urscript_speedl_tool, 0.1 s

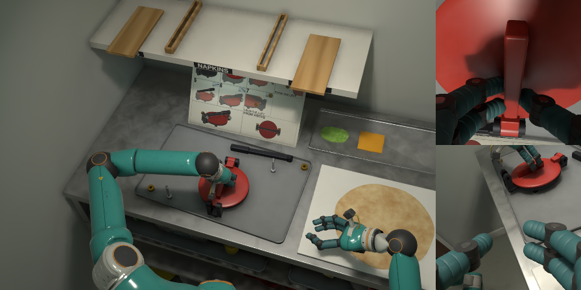R 178 1181 625, -77 47 43, 58 23 78, 28, tips 0 -23 145, 12 22 147, -12 22 147. L -77 1308 890, 16 91 38, -95 3 31, 8, tips 0 16 145, 12 -9 146, -12 -9 147. Base. Camera 1374, -6 78 62, 100 7 0

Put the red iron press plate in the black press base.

speedl(in_tool([0.000, 0.000, 0.000, 0.00, 0.00, 0.00]), a=5) # right
rq_move(198) # right
set_thumb([0.000, 0.000, 0.000]) # right
set_index([0.000, 0.000, 0.000]) # right
set_middle([0.000, 0.000, 0.000]) # right
speedl(in_tool([0.004, 0.000, 0.009, 0.00, 0.00, 0.00]), a=5) # left
rq_move(255) # left
set_thumb([0.000, 0.000, 0.000]) # left
set_index([0.000, 0.000, 0.000]) # left
set_middle([0.000, 0.000, 0.000]) # left
set_base([0.000, 0.000, 0.00])
